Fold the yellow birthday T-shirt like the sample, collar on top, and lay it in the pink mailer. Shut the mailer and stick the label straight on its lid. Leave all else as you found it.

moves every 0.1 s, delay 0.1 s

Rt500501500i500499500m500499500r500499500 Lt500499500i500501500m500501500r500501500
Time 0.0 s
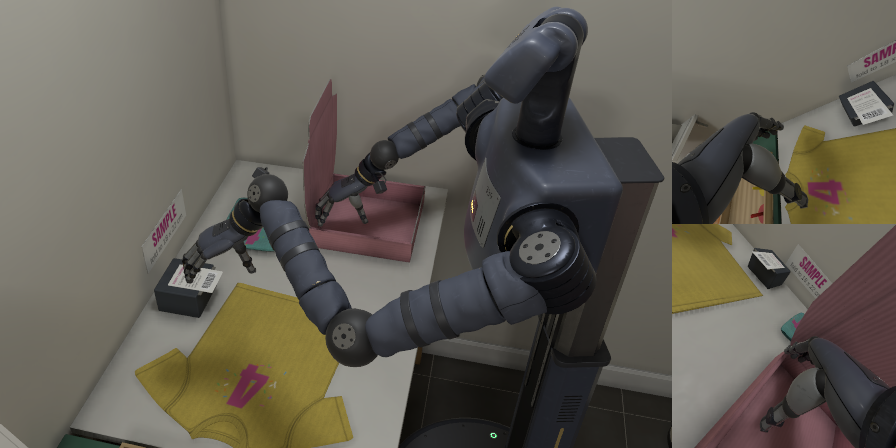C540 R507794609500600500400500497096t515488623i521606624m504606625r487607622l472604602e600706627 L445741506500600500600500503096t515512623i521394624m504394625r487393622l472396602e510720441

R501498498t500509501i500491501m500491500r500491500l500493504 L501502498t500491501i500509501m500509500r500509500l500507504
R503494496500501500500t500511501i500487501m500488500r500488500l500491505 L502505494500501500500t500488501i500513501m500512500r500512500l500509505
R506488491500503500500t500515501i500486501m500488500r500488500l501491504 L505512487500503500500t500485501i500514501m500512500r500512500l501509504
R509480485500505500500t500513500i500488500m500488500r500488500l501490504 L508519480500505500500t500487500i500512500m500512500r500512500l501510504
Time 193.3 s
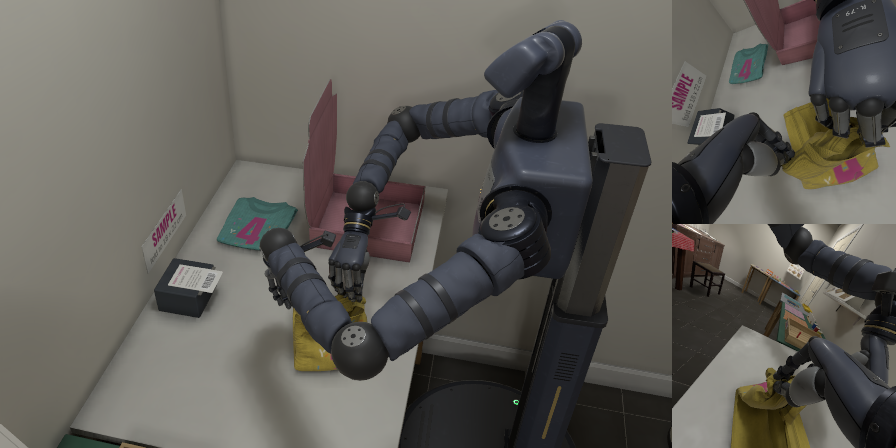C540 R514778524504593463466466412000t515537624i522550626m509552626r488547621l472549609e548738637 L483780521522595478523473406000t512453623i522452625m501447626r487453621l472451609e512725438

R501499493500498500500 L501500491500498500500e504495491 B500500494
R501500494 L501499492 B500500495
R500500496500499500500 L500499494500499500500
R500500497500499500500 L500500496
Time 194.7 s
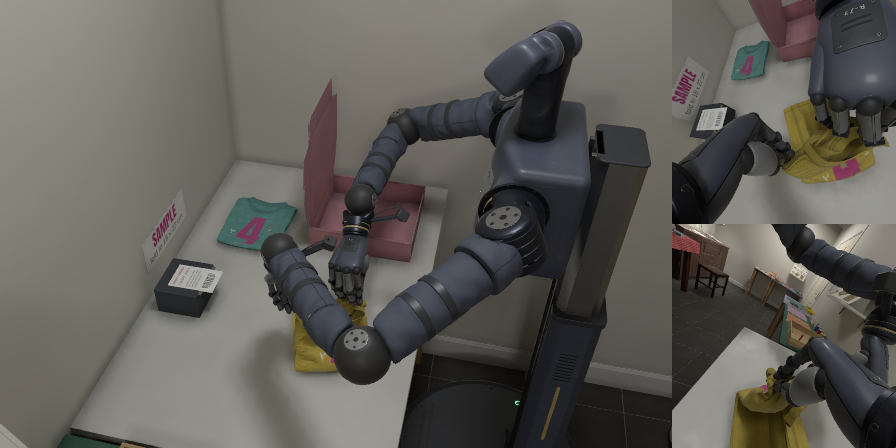C540 R514777521504593463468466411000t515537624i522550626m509552626r488547621l472549609e547738635 L483780518522595478525473407000t512453623i522452625m501447626r487453621l472451609e513723435

R499503507500501500500 L500503507499501500500
R499507513499503500500 L500507513498502499500
R499511519499504501500 L499509518497503499500
R499514524499505501500 L499513522496504499500
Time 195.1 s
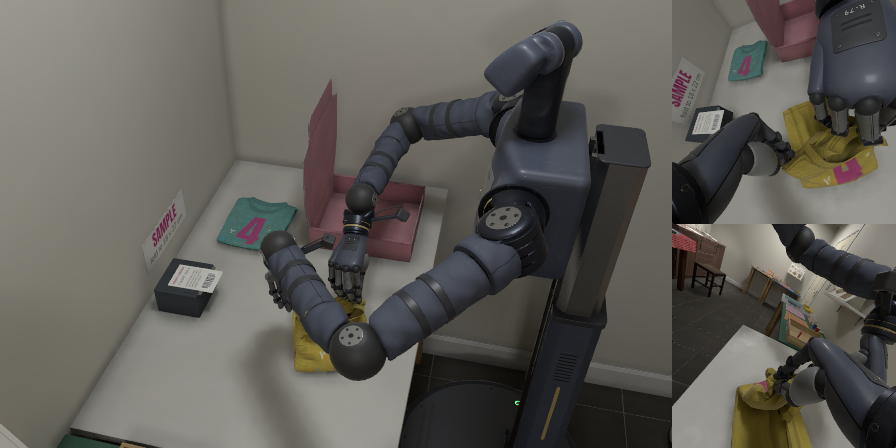C540 R514780526503593462465465413000t515537624i522550626m509552626r488547621l472549609e551739639 L483782523523594475522470407000t512453623i522452625m501447626r487453621l472451609e510725441

R499516525498505500500 L499516524496504499500
R499519525498505501500 L499517524496504499500
R499521524498505501500 L498518523496504500500
R499521523498505501500 L499520522496504500500i497518490
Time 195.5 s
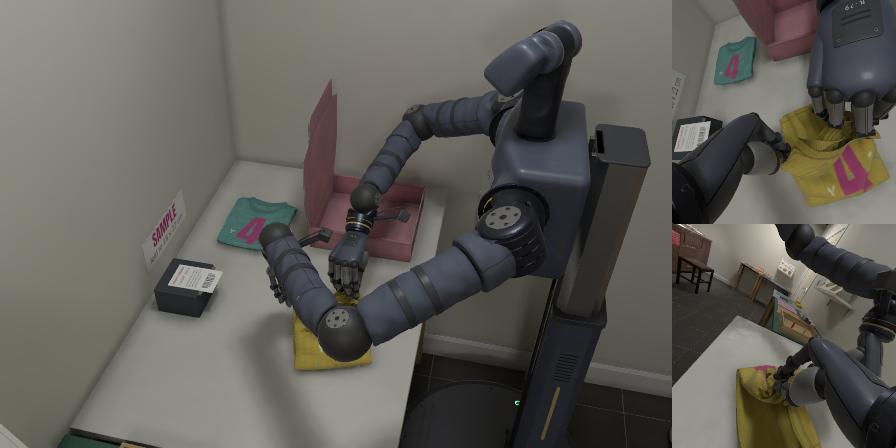C540 R513788537499591459459462417000t515537624i522550626m509552626r488547621l472549609e560741646 L482790533522592468516464408000t511448621i521455624m500445627r487453621l472451609e505729454

R499522522498505502500 L499521521496505500500t509471481
R499524520498504502500 L499522519496505501500
R499525518498504502500 L499523518497504501500
R499524515499504502500 L499522514498503500500
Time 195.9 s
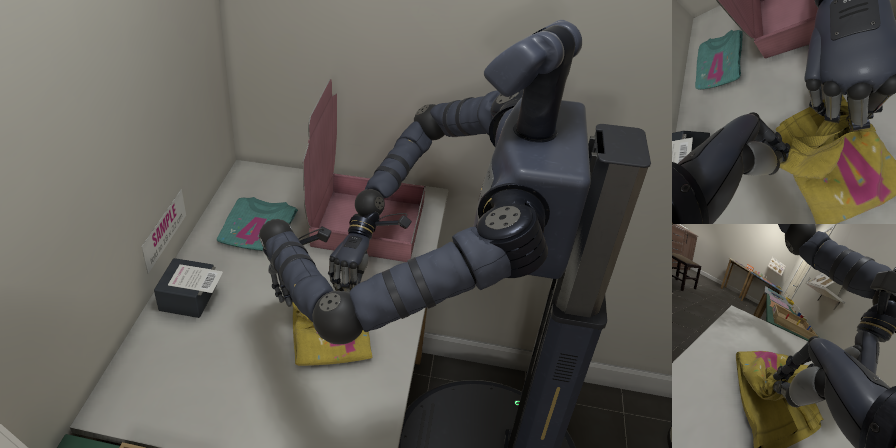C540 R512799546493590457454459421000t514537624i522550626m509552626r488547621l472549609e568744649 L481799541520590461509459409000t511448621i521455624m500445627r487453621l472451609e504733467

R500521510499504501500e511508501 L500519510498503500500
R500515506499503501500 L500513506
R500510503499502501500 L500508503
R500505501
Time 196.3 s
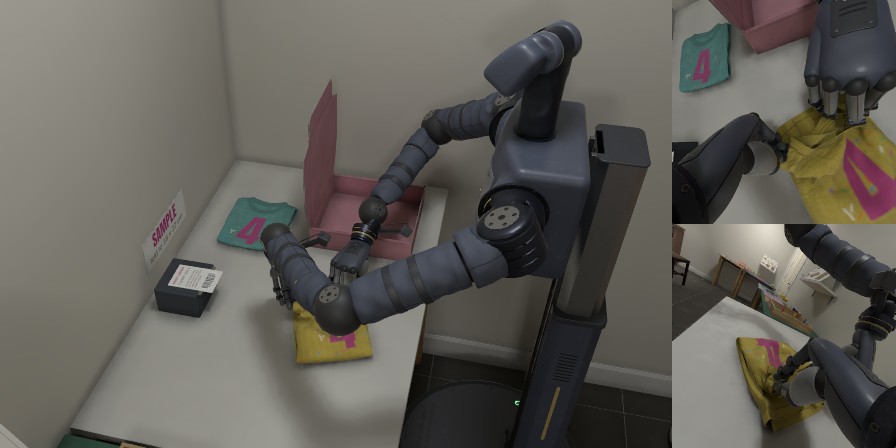C540 R512806549490589455452456424000t514537624i522550626m509552626r488547621l472549609e572748649 L481806544519589459507457410000t511448621i521455624m500445627r487453621l472451609e504735472

hold
hold
hold
L500500500
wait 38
R500500501 L500500501499501500500
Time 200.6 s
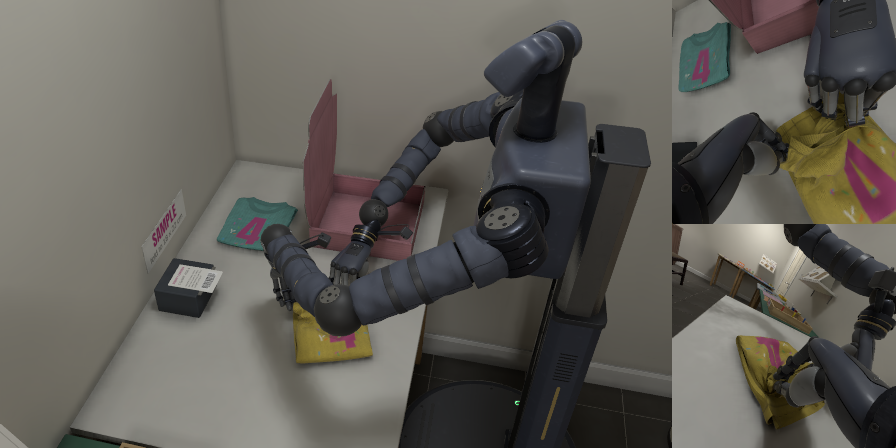C540 R512806549489589455452456424000t514537624i522550626m509552626r488547621l472549609e573748649 L481806544519589459507457410000t511448621i521455624m500445627r487453621l472451609e504736472

R500499503 L499499504
R500499506498500501500 L499499508
R499500507497500501500 L499499510499501500500
R499501508497501501500 L499500513499502500500e497496517
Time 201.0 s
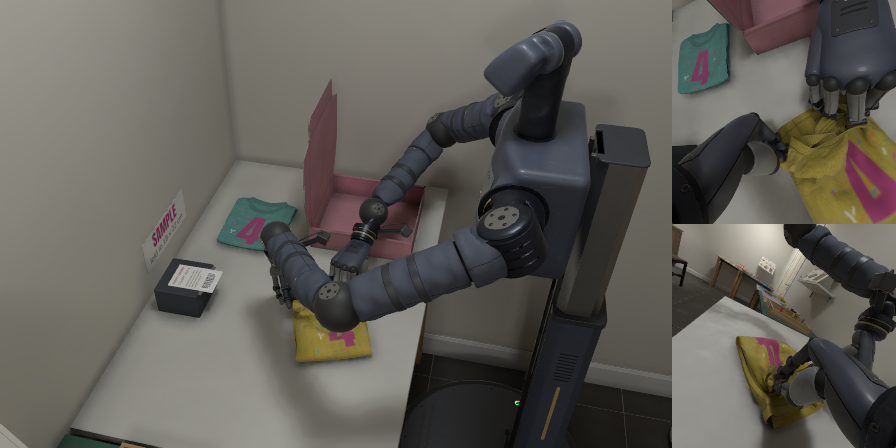C540 R512806551489588453452454425000t514537624i522550626m509552626r488547621l472549609e576750649 L481806547518589457506456410000t511448621i521455624m500445627r487453621l472451609e504735476

R498501509497501502500 L498501514499502500500
R499504509497501502500 L498503513499502500500
R499506507498500502500 L499505510499501500500
R500505504499500501500 L500505506499501500500
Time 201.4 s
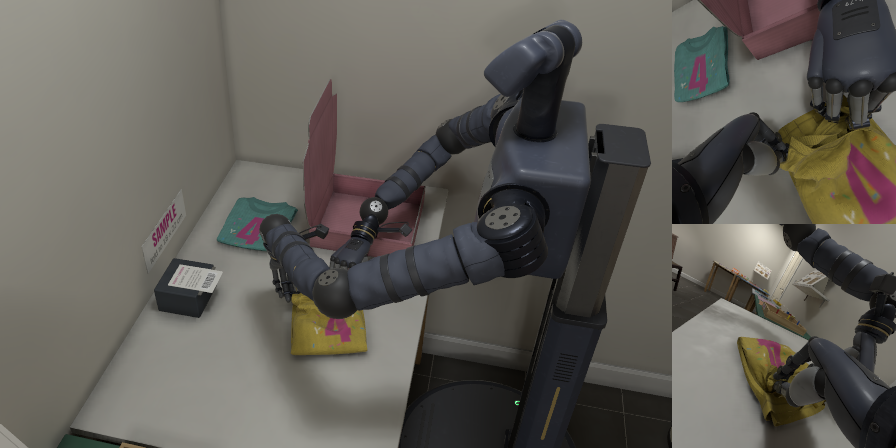C540 R511807555486586450452450428000t514537624i522550626m509552626r488547621l472549609e583755648 L480807553517588455504454411000t511448621i521455624m500445627r487453621l472451609e503735483

R500503501t506540478 L500504504
R500502500499500500500
hold
R500500500
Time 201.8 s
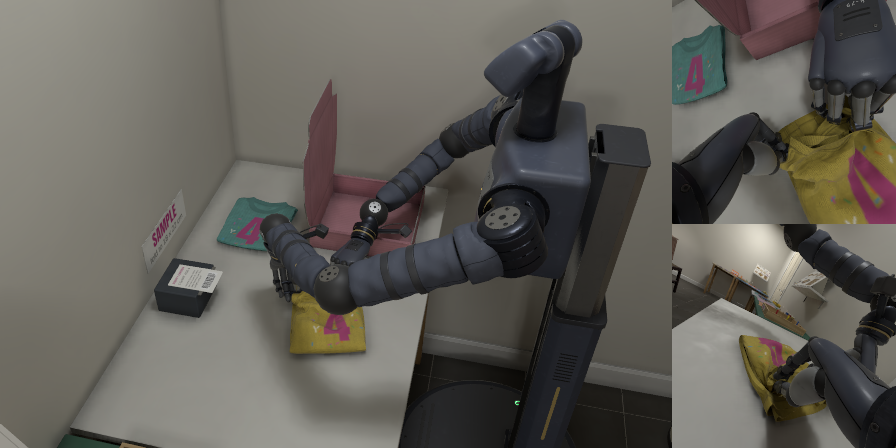C540 R511808555486585449452449428000t514537624i522550626m509552626r488547621l472549609e584756647 L480808554517588455503454411000t511448621i521455624m500445627r487453621l472451609e504735485

hold
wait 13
Rt505533483i497480490m496488493r500502501l500502500 Lt508478486i498513493m505513493r500498500l500497500
Rt502515494i498496497m496499497r500509501l499509501 Lt505498497i500498499m504503496r500492500l499490501
Rt501496499i499511500m498511499r500516501l499516501 Lt504519504i501482503m502493499r500488500l499483501
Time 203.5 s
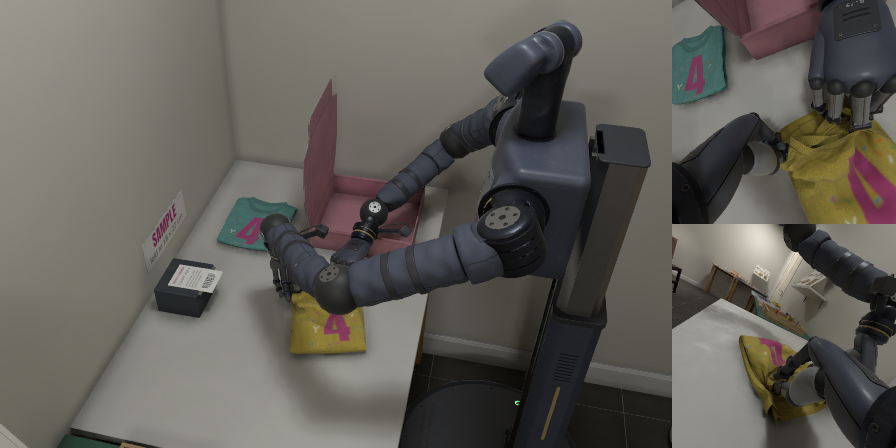C540 R511808555486585449452449428000t513538624i521551626m505551626r488548622l472550609e584756647 L480808554517588455503454411000t512447620i521455624m502444627r487452621l472450609e504735485

Rt502489501i500511499m500513500r500513500l500513500 Lt503525505i500480502m501492498r500485501l500488500
Rt502486502i500514499m500514500r500508499l501507499 Lt505530506i500477503m502494498r500488500
R500500500t501491501m500506500r500505499l501505499 Lt507534507i499474504m502495498l501496499
Rt500498500i500504500m500502500 Lt506522504i500482503m501498500
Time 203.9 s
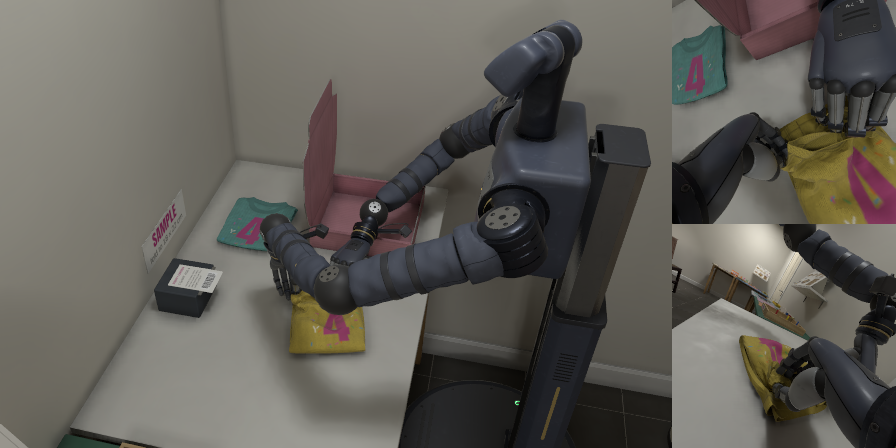C540 R511808555486585449452449428022t515528624i521565625m504566625r487563621l472564609e584756647 L480808554517588455503454411016t514467623i521439624m504435625r487435622l472436609e504735485

Ri500499500 Lt500502500i500499500m500500501
Rt500504500i500501500r500498500l500498500 Lt498490499i500502500m499499501r500502500l500501500
Rt500508499i500499500 Lt499483497i500506499m499501499
Rt501512497i500497499m500498499 Lt501480495i500507498m500502498
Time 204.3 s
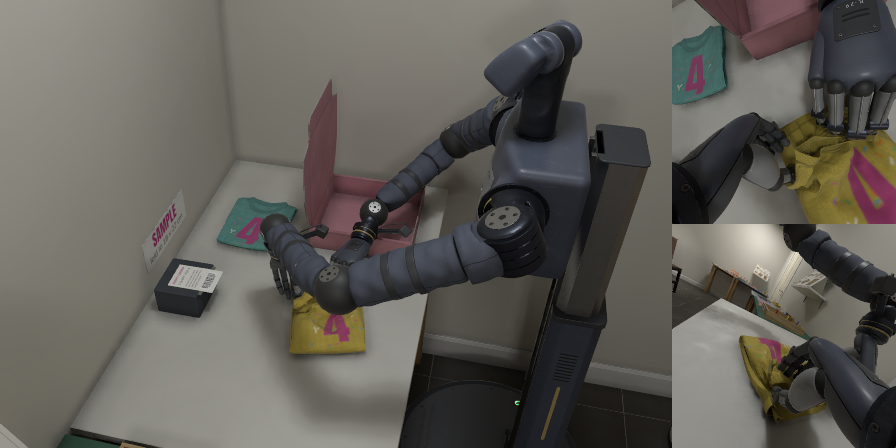C540 R511808555486585449452449428022t515529624i521567625m504566625r487565621l472566609e584756647 L480808554517588455503454411025t515473624i521432625m504433626r487435621l472434609e504735485

Rt501511497i500496499 Lt501482495i500508498m500503499
Rt500505499r500499500 Lt501491497i500504499r500501500
Rt500501500i500500501 Lt500498500r500502500l500501500
R500498501t500497502i500501501m500500501l500499500 L500498501t499505502i500499501r500503500l500502500
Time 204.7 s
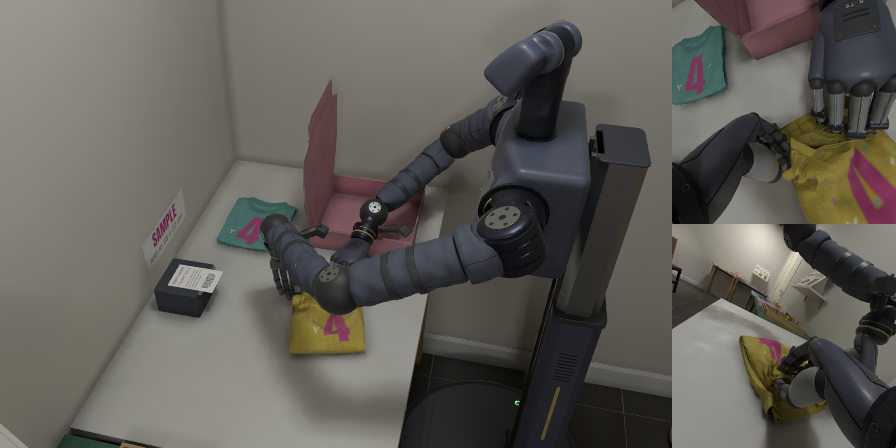C540 R511808555486585449452449428009t516540622i521564624m504564624r487563621l472565609e584756647 L480808554517588455503454411002t517454619i521439623m504436624r487436621l472434609e504735485

R501494504501501500500t500496502r500499500 L499493504t499507503i500497501
R503487508502502499500r500498500l500498500 L499486507502501500500t499507503l500502500
R505480512503504498500m500499500r500497500l500498500e495471522 L498480511504501500500t499513503i500497501m500499501r500495500l500496500
R505480513504506497500l500498500e490464524 L497479511504501500500
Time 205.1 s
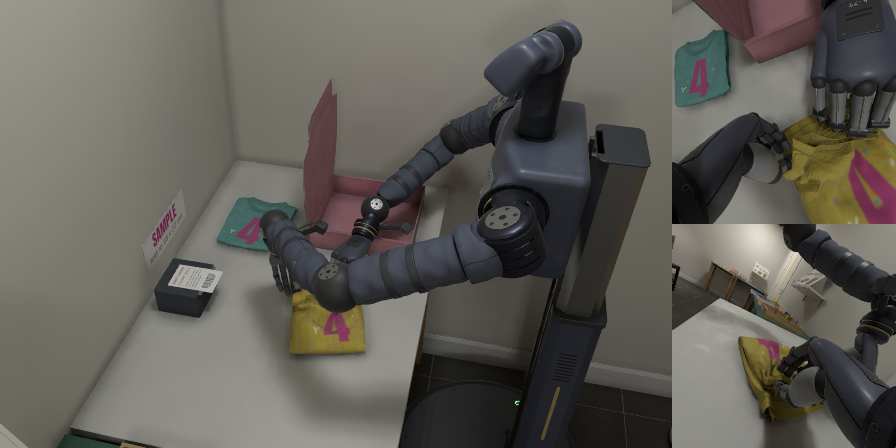C540 R512804558486586451450451428014t516536624i521565625m504564625r488561621l472563609e583749653 L480804556517588456502456410010t515462623i521437624m504436624r487439621l472437609e503733486

R503489507503505498500e492476514 L498487506t500508501
Rt499493500m500502500r500506500l501506500 L499497501501501500500
hold
R500500500l500505500
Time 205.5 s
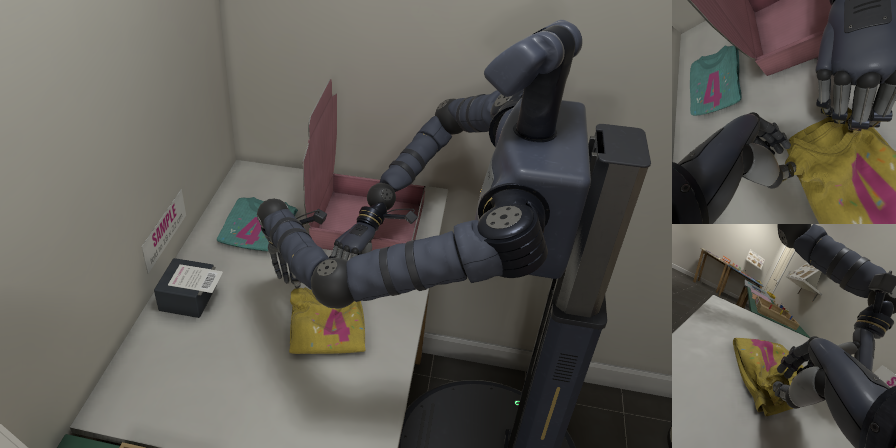C540 R513800560485588455445454430017t515533624i521565625m504565625r487563621l472565609e581743656 L479799558516590459501458409021t515471624i521435625m504435625r487434621l472432609e502732486

hold
hold
hold
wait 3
R501499500501502499500e497495502 L500498500501500500500
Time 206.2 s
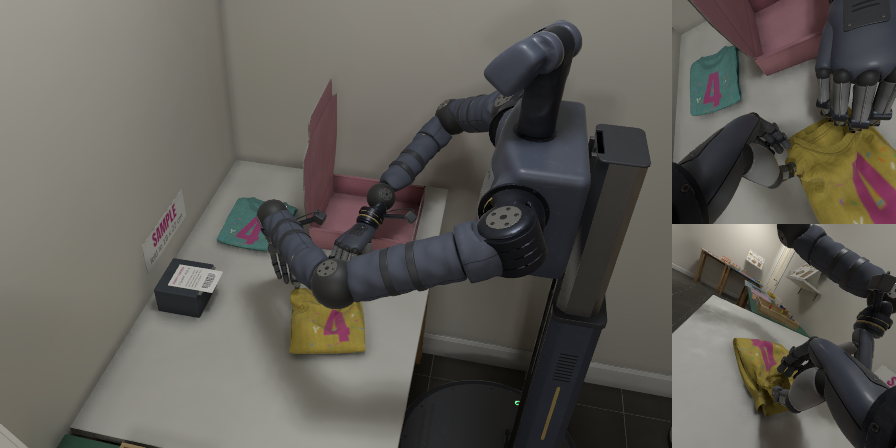C540 R513800560485588455445455430021t515529624i521565625m504566625r487566621l472568609e581743656 L479800558516590459501458409021t515471624i521435625m504435625r487434621l472432609e502732486

R502497500501503499500e496492503 L499497501502501500500
R503495500502504498500e499495503 L498496501502501500500
R503495500503505497500e505502501 L498496501503501501500
R502495499502506497500e514512497 L498495501503501501500
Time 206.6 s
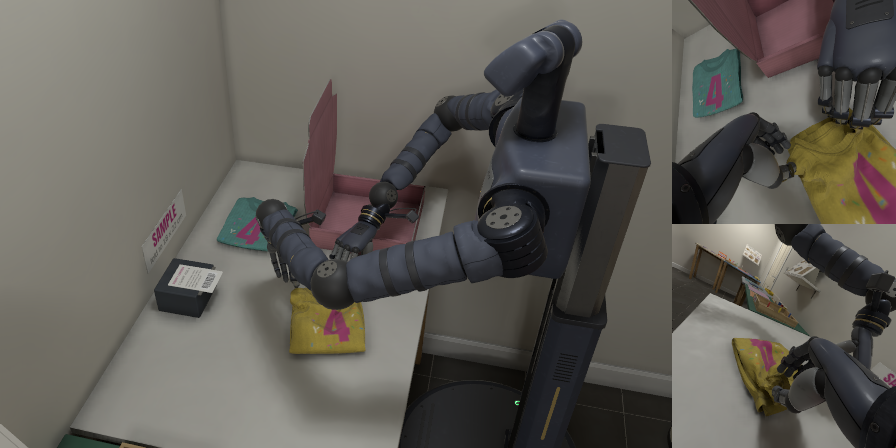C540 R514799561485589458441458431021t515529624i521565625m504566625r487566621l472568609e581742657 L478798559516591461500461408021t515471624i521435625m504435625r487434621l472432609e502732485

R503494499503508497500e521521493 L498494501504502500500
R505492500505511496500 L497492501505503500500
R505489502506514495500 L496490501507503501500
R504489502507516494500 L495490501507503501500
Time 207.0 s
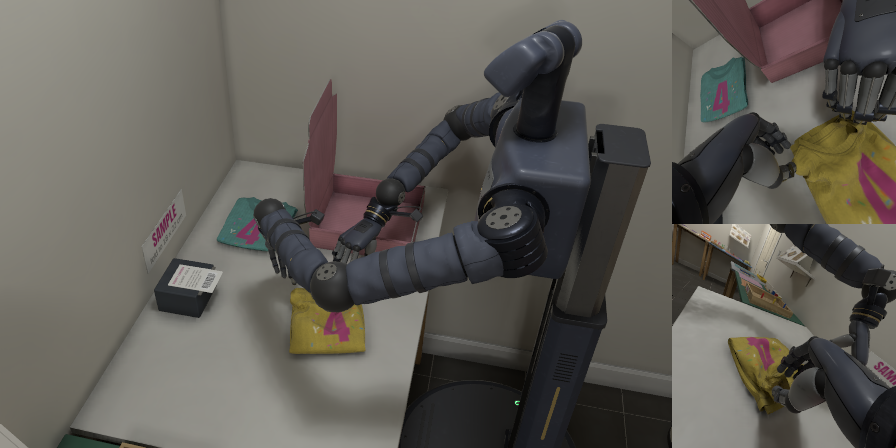C540 R515796561485593465430465438021t515529624i521565625m504566625r487566621l472568609e591751653 L477795560514594467497467406021t515471624i521435625m504435625r487434621l472432609e502732482

R504491500507516494500 L496492500507503501500
R504492500507515494500 L496493500507503501500
R504493500506515494500 L497494499507503501500
R504494499503516495500 L497494500505503500500
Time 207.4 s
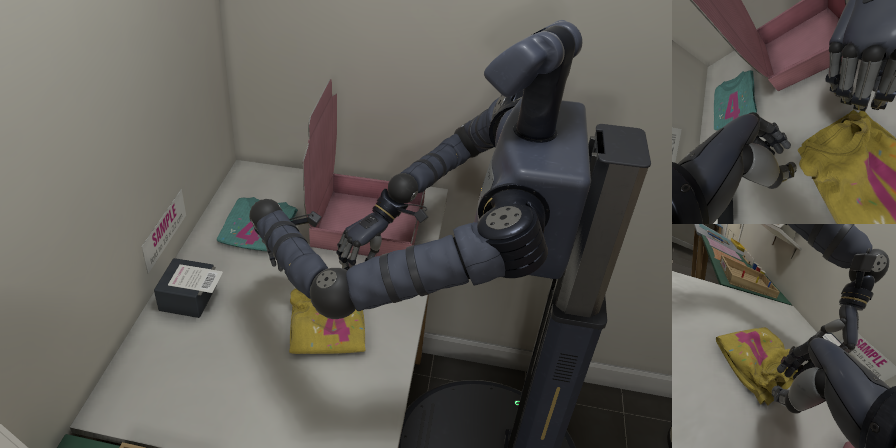C540 R517792562487597478414478454021t515529624i521565625m504566625r487566621l472568609e594759646 L475792560511597477493478403021t515471624i521435625m504435625r487434621l472432609e502732478

R505495499501516496500 L497495499504503500500
R505495500501516497500 L498495500504503500500
R504495500501517497500 L498495500503503500500
R504495499501517496500 L497495499503503500500
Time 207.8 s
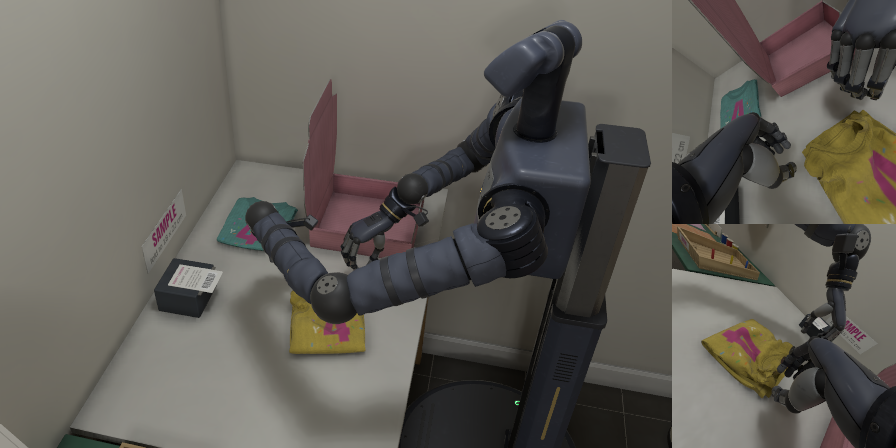C540 R519790562488598483404484477021t515529624i521565625m504566625r487566621l472568609e595767638 L474790560510598483489484402021t515471624i521435625m504435625r487434621l472432609e502733477

R504496499501516496500 L497495499503503500500
R504496499501516497500 L498496499504503500500
R504496500501516496500 L498496499504503500500
R504496499501516496500 L498496499503503500500
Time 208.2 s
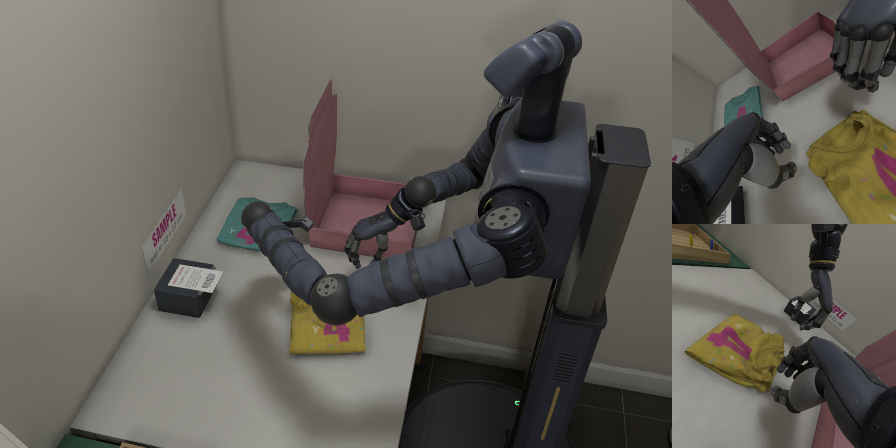C540 R521788562489598486401489502021t515529624i521565625m504566625r487566621l472568609e595773628 L473788560509599488484489402021t515471624i521435625m504435625r487434621l472432609e503733476

R503497499501517496500 L498497499503503500500
R503498499501517496500 L498498498503503500500
R503498500501516497500e492507477 L498498498504503500500
R503498500501516497500 L499498499504503500500
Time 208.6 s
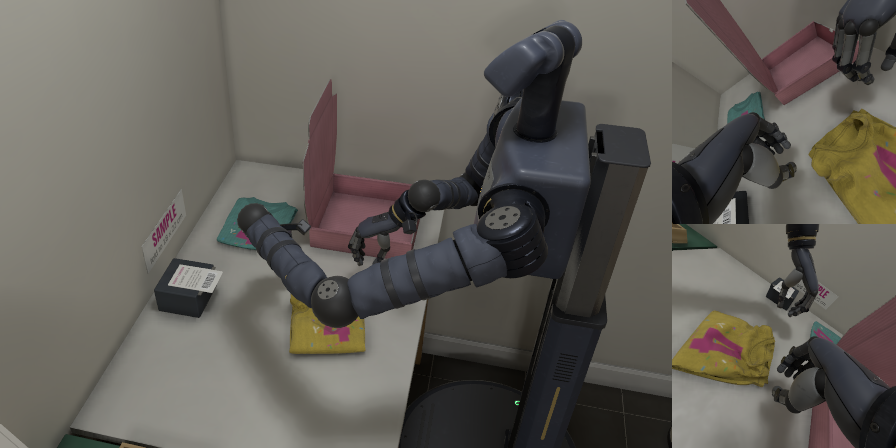C540 R523787562492599490404495527021t515529624i521565625m504566625r487566621l472568609e593777618 L472787560508599492479494402021t515471624i521435625m504435625r487434621l472432609e503734475

R502498500501516496500 L499498499503503500500
R502499499501515496500 L499498499503502500500
R501499499501511498500 L499499499502502500500
R501500500500507499500 L500500499501502500500
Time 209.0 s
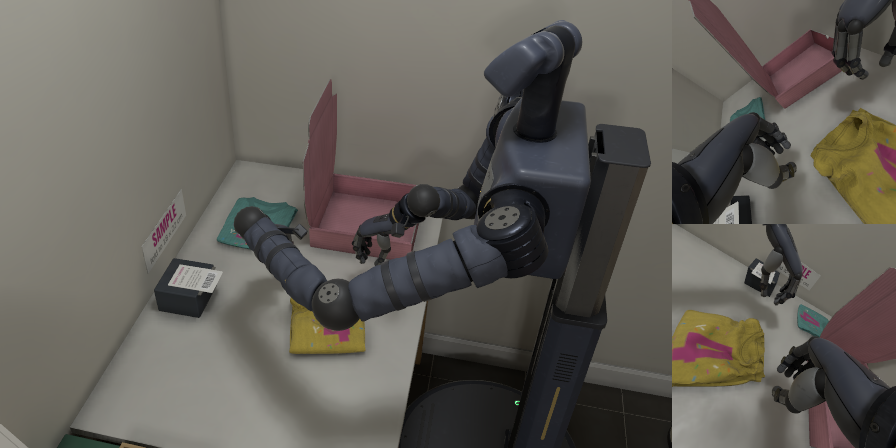C540 R524786562495600492412499548021t515529624i521565625m504566625r487566621l472568609e590780608 L471786559508600497476499403021t515471624i521435625m504435625r487434621l472432609e503734474

R501500501500504499500 L501500500501501500500
L501500500
hold
hold
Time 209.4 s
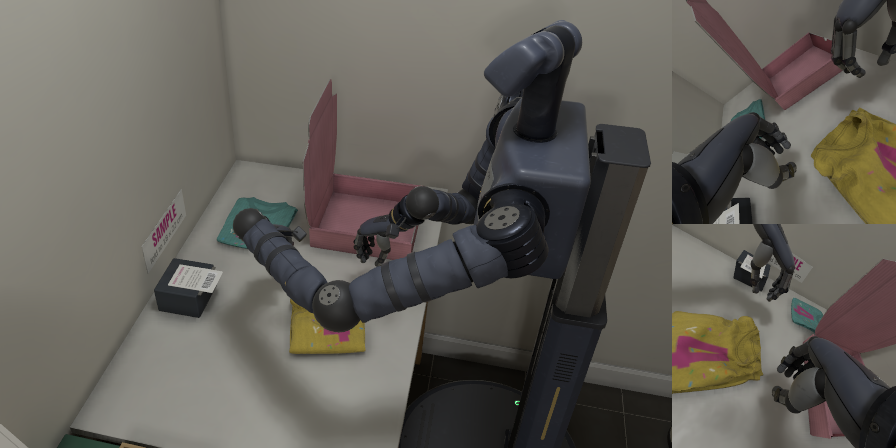C540 R524786562495600492415500553021t515529624i521565625m504566625r487566621l472568609e590780607 L471786559508600498474500403021t515471624i521435625m504435625r487434621l472432609e503734474

R498500500500501500500t500491500i500509500m500508500r500508500l500508500 L501500500t500508500i500492500m500492500r500493500l500493500
R495500500499503500500t500489500i500511500m500510500r500510500l500510500 L503500500499501499500t500510500i500490500m500490500r500490500l500490500
R492501499498506500500m500508500 L507501501498502499500t500509500
R489502499497509499500 L509501501497502499500
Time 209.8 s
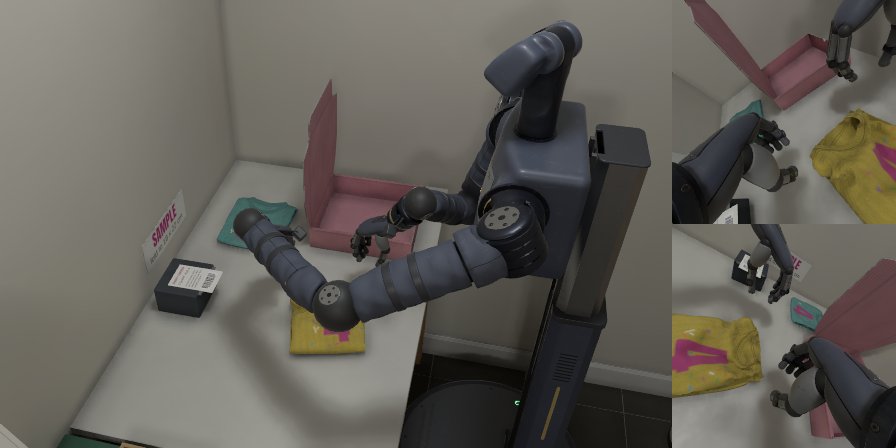C540 R522786562495599491418501557040t514519624i521575625m504575625r487575621l472577609e589780605 L473786559509600496473499404039t515480624i521426625m504426625r487425621l472423609e503734474

R487502499497510499500 L511502501497503499500
R486503499497511500500 L511503502496503499500
R486504500496512500500 L511505502496503499500
R488506500496513500500e495500488 L509505502496503499500
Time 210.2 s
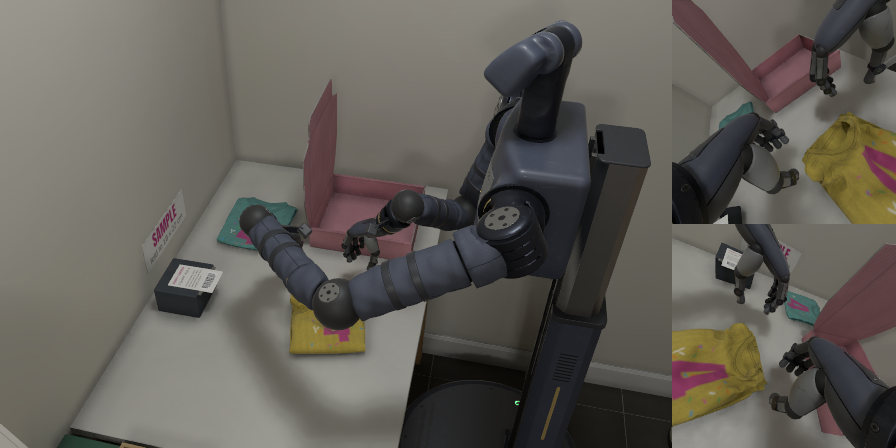C540 R516787561494599487428505569043t514518624i521576625m504575625r487576621l472578609e586781598 L478787560510599490469494405042t515482624i521425625m504425625r487424621l472422609e503735476

R490507500496513500500 L508507501496503499500
R492508499496512500500 L507508501497503499500
R494510499496512500500 L506509501497504498500
R495511500496512500500 L504511501496503498500
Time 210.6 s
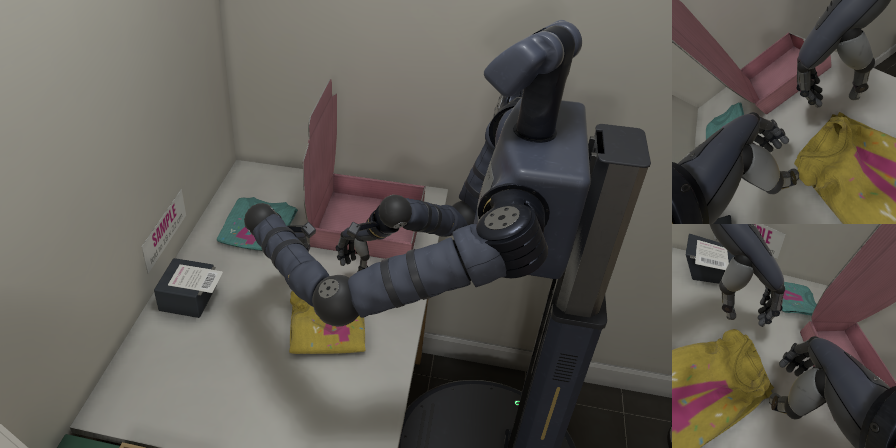C540 R512791561492598482443510581043t514518624i521576625m504575625r487576621l472578609e586781593 L481791560512598485464490407042t515482624i521425625m504425625r487424621l472422609e503735479

R497514501497511500500 L502515501496503499500
R499519500497509500500 L501519501497503499500e502502511
R500523500498505500500 L501523500e503505508
R500525500 L501525500
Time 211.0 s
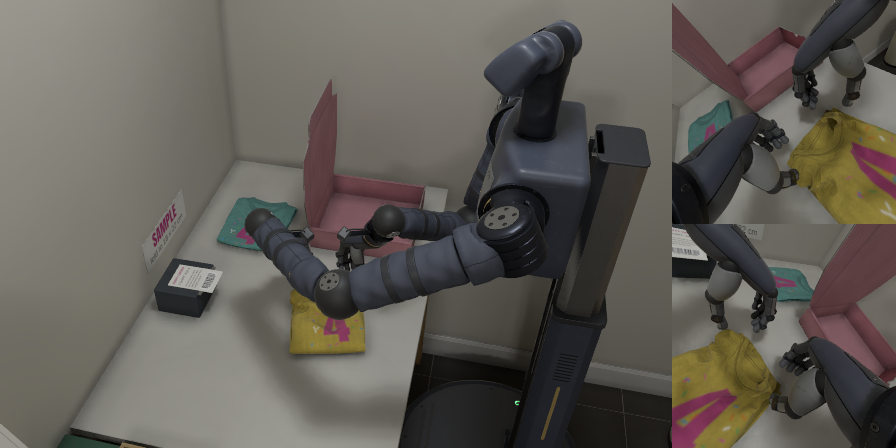C540 R511799561489597479454514588043t515518624i521576625m504575625r487576621l472578609e589782590 L481799560513597480460486409042t515482624i521425625m504425625r487424621l472422609e504737484

R500520500 L500520500
R500512500 L499512500
L500505500
R501501500
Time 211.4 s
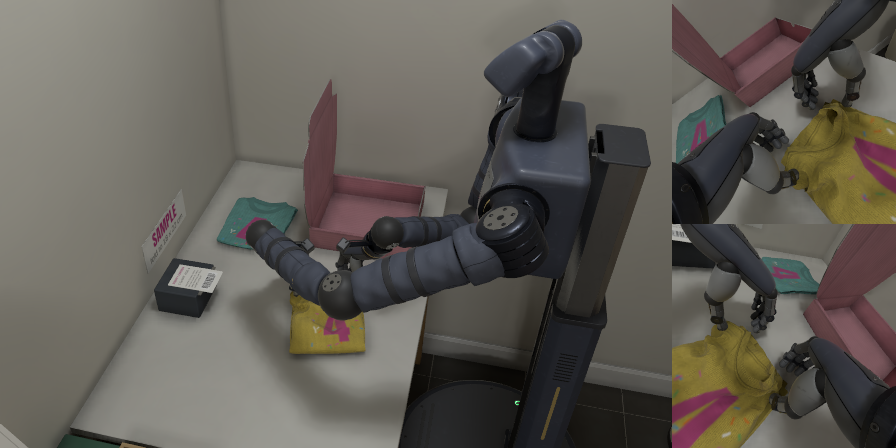C540 R511805561489597479454514588043t515518624i521576625m504575625r487576621l472578609e592782591 L481805560513597480461486409042t515482624i521425625m504425625r487424621l472422609e506739485

hold
R500500500
hold
R500500500501500500500 L500500500
R500500501 L500500501501500500500
R499500501502501501500 L501501502502499499500
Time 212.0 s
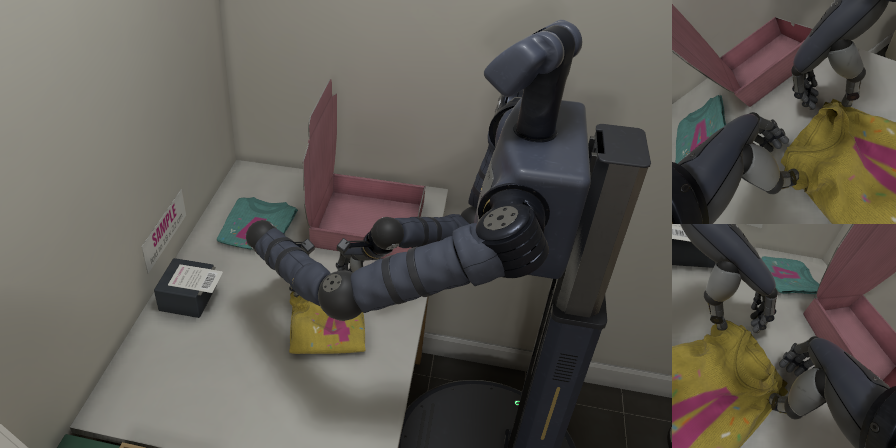C540 R511805561489597480454513588043t515518624i521576625m504575625r487576621l472578609e592782591 L481805560512597480461487409042t515482624i521425625m504425625r487424621l472422609e506739485

R499501501503502502500 L501502503503499499500
R499503500503502502500 L501503503504499499500
R499505500504501501500 L501505502504499499500
R499508500503501501500e499500503 L500508501503499498500
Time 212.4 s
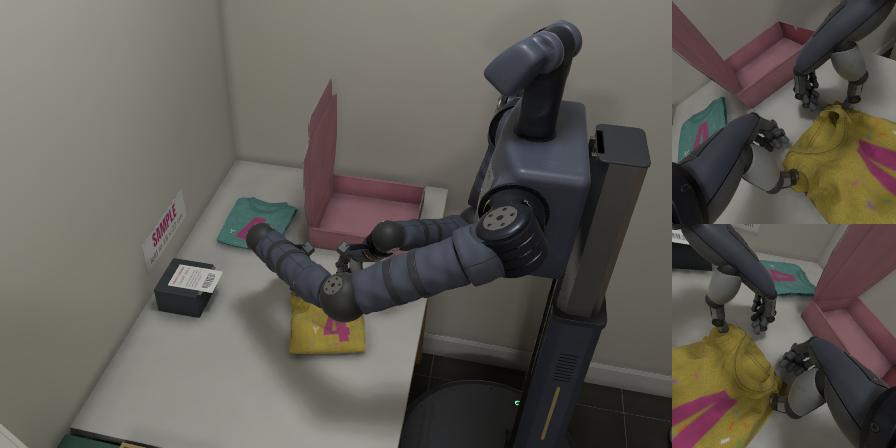C540 R510806562487598484456508589043t515518624i521576625m504575625r487576621l472578609e592782590 L482806562514598485462492408042t515482624i521425625m504425625r487424621l472422609e507741485

R500510500502501501500 L500510501502500499500
R500511501 L500510501
R501510500 L501509500
R501507500 L501507500
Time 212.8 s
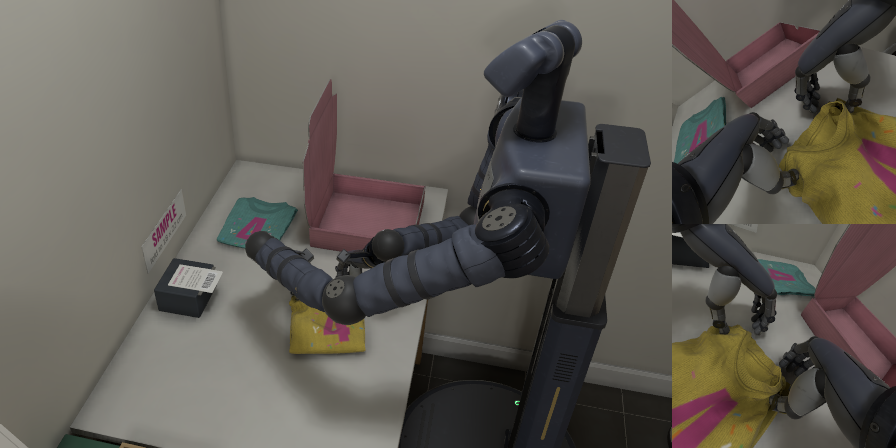C540 R510810562486598487456505590043t514518624i521576625m504575625r487576621l472578609e592782591 L482810562515598488462494408042t515482624i521425625m504425625r487424621l472422609e508743486

R500504500 L500505500
hold
R500501500 L500501500
Rt501500501
